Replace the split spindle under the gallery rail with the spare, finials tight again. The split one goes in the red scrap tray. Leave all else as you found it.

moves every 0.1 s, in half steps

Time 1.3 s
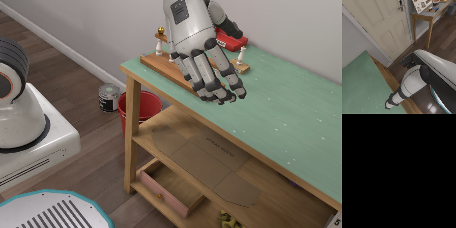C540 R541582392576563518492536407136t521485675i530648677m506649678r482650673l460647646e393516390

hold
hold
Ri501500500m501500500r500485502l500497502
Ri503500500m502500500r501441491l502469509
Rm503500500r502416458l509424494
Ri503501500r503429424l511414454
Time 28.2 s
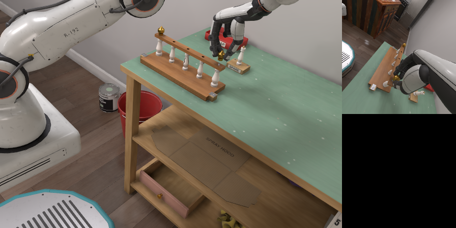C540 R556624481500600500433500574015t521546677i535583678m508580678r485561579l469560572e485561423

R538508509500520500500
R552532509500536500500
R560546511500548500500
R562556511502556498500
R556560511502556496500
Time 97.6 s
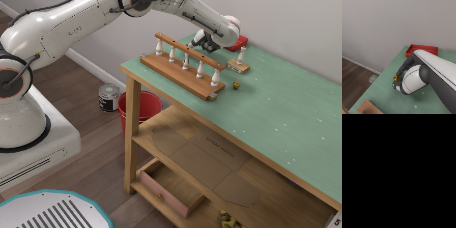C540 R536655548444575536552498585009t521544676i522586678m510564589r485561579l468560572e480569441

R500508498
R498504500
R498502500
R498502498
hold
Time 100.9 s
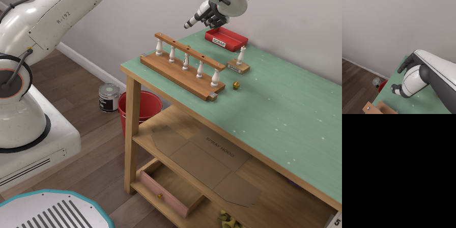C540 R534625541444575536552497585030t521531677i522603678m509561606r486557594l470556584e473551433

Rt499472502i505528502m498520549
Rt500461499i508534500m498552566
Rt500464497i507527498m500582552
Ri507518497m502560523
Ri505510498m502536503
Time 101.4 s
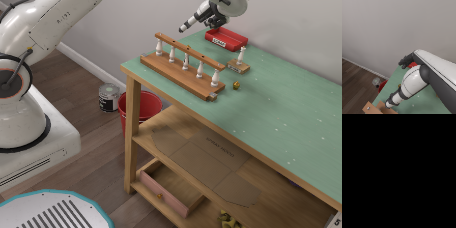C540 R534625541444575536552497585136t521485675i532645678m508639678r486557594l470556584e473551434

Rm501514500
hold
R498498496t500505501i500492501m500490500
R498498490498500500500t500511502i500488501m500489500
R498500486496502500500t500515501i500488500m500490499
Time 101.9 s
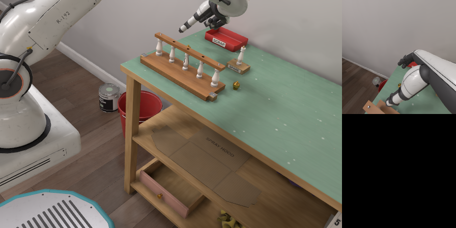C540 R534625540444575536552498585124t521492677i534638678m509638678r486557594l470556584e472551433

R496498482496502500500t500513500i500490499m500491499
R494498478492504496500t500510500i500489500m500488500
R492496474488506492500t500510500i500488500m500488500
R490496472484506488500t500512500i500487500m500488500
R492498470482506484500t500510500i500488500m500488500
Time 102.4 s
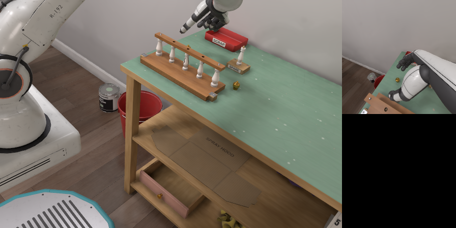C540 R533626533451582530557503582087t521511677i534619678m508621678r486557594l470556584e467543430

R492498470480506482500t500510500i500488500m500488500
R490498470480506482500t500510500i500488500m501488500
R490498470482506482500t500510500i500488500m501488500
R490498470484504482500t500509500i500488500m500488500
R490498470484504482500t500510500i500495500m500495500
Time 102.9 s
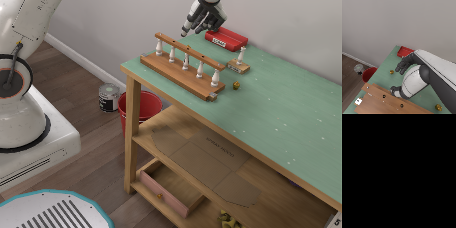C540 R532626524468593519563506578054t521526677i534600678m509602678r486557594l470556584e457534426

R490500468486504480500t500510500i500496500m500495500
R488500468486502480500t500501500i500498500m500498500r500500499
R490500470486502482500t500504499i500495499m500494499r500501497l500500498
R490500470488502482500t500503500i500499500m500499500r500501500l500500501
R490500468490502480500t500505499i500499500r499500500l501500500
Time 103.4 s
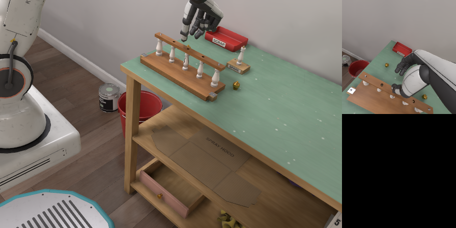C540 R530627516486598510566502575042t521534677i534597678m509597677r486558593l470556584e447526422

R490500468490502480500t500501500i500502500r500499502l500500501
R490500468492500482500i500501500
R490502470492500484500
R490502472494500488500
R494500476496500492500
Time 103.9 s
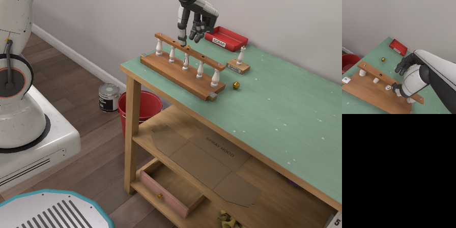C540 R529628507501600504567497574042t521535676i534598678m509598678r486557594l469556584e439522417

R496500480
R496500486498502498500
R498500488
R498498492
R498498494
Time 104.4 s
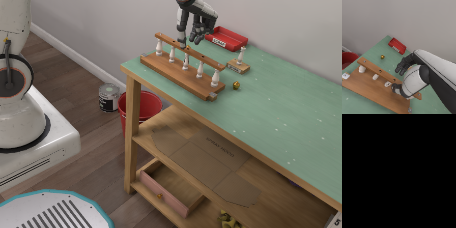C540 R529628505502600503567496574042t521535676i534598678m509598678r486557594l469556584e437520415

hold
hold
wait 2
R500512498t500504500i500496500m500495500
R498524500
R498526500t500504500i500496500m500495500
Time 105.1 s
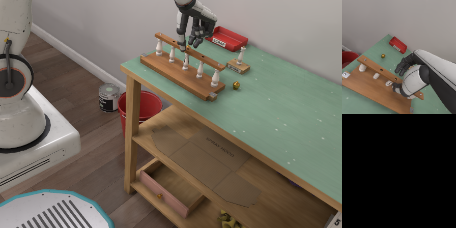C540 R529632505502600503567497574035t521538676i534594678m509594678r486557594l469556584e438521416

R498520500t500504500i500496500m500495500
R500514498i500496500m500495500
R498510498t500503500i500496500m500495500
R498504498t500503500i500496500m500495500
Rt500504500i500496500m500499500
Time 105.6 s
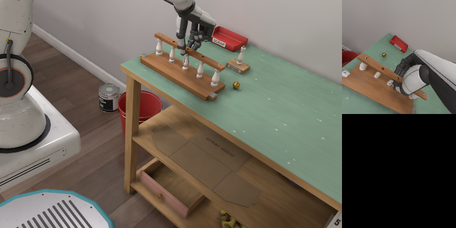C540 R529635505502600503567496574025t522542676i534589678m509588678r486557594l469556584e440522417

Rt500504500i500495500
Rt499500500i499500500m500498499
Rt500508498i499496499m499493498r500501498l501500499
R500500498t501517495i498491497m499489496r500500496l501501496
Rt502524492i498488496m499487495r500500496
Rr500500496l501501496
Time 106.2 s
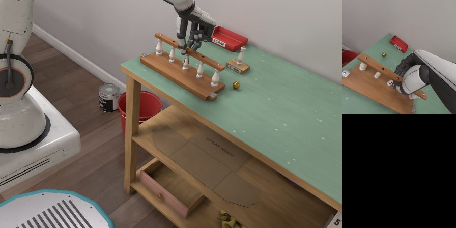C540 R529635505502600503567496574020t521545676i533587678m509587678r486557590l470557581e440522417

Rt503523493i499488496m500487495r500500496l501501497
R498498498r500500496l501501497
R498496498r500501496l500501497
R498492498r500501496l500501497
R498488498
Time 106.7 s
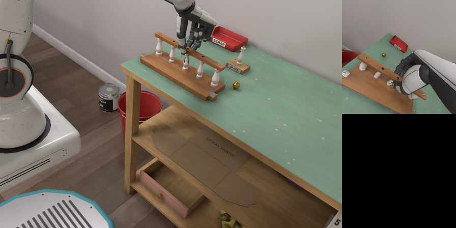C540 R529634505502600503567496574020t522545676i534587678m510587678r486558584l470558576e439522417

R498482498r499501496l500501497
R498478498
R498474498
R498474498r500502498l500500499
R500476496
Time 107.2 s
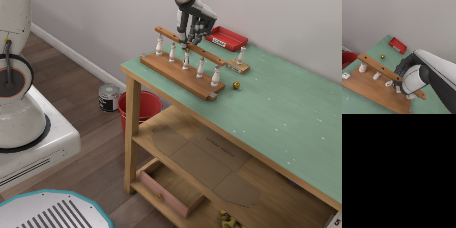C540 R529629505502600503567496574020t522545676i534586678m510586678r486559580l469559573e438521416

R504484494
R508492490500498500500t502524492r499502499
R512496486500494500500
R514498484500492500500
R516498482500488500500
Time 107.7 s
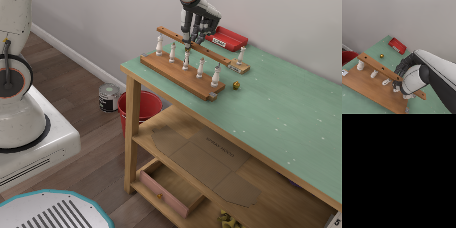C540 R531628502502600503565497576020t522545676i534586678m510586678r485561579l469559573e438521415

R518496482500484500500
R520496478500480500500
R522496476502476502500
R526496472502472502500
R530496470502468500500
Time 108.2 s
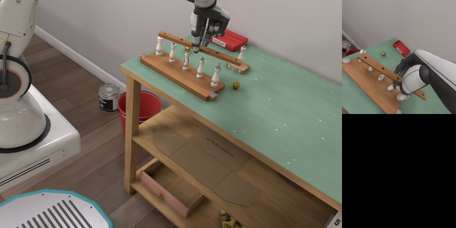C540 R538627496501600503544497590020t522545676i534586678m510586678r485561579l469559573e445523414

R534496466502464500500
R539496463500460500500
R543496461500458500500
R541496461502460502500
R539498463502464502500
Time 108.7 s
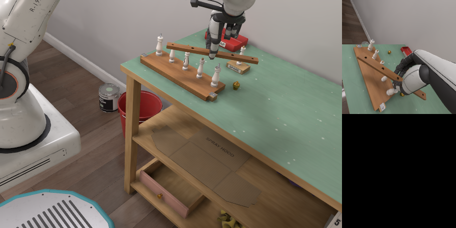C540 R549626486500600504508496600020t522545676i534586678m510586678r485561579l469559573e459530414

R534502466500470502500
R524508474498480502500
R514514482498490500500
R506512492
R502504496
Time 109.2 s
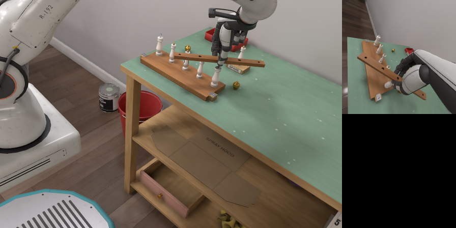C540 R554629481499600504495496600020t522545676i534586678m510586678r485561579l469559573e468537414

R500500498
hold
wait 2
R498502498500500496500
R498506496500500494500
R498508496
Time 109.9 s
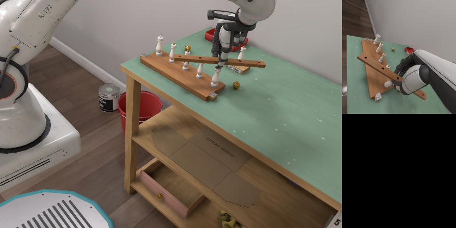C540 R555630481502600503495497600020t522545676i534586678m510586678r485561579l469559573e467536414

R498510498
R498514500
R498516500
R498514500
R498510498
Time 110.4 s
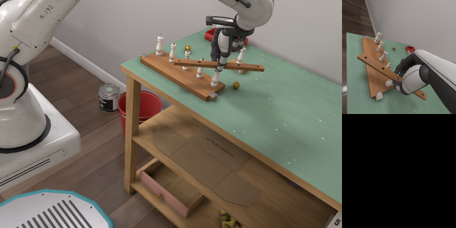C540 R555634481502600503495497600020t522545676i534586678m510586678r485561579l469559573e468537414

R498506498
R498502498
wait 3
Rt501512497i499494499m499494498
Rt500501500i500499500m500499500
R498498500t500499500i500501500m500501500
Rt500499500i500502500m500502500
Rt500499500i500502500m500502500
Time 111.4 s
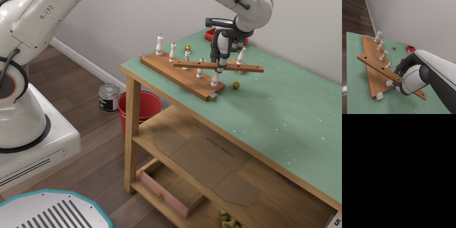C540 R555635481502600503495497600025t522543677i534589678m510589678r485561579l469559573e468537414

R498494498t500498500i500503500m500503500
R498480498t500495500i500505500m500506500r500498505l501498503
R496464500t500496500l501497505
R484456512500496498500t500498500i499503500r500497510l501497508
R466454528500490496500r500499506l501499506
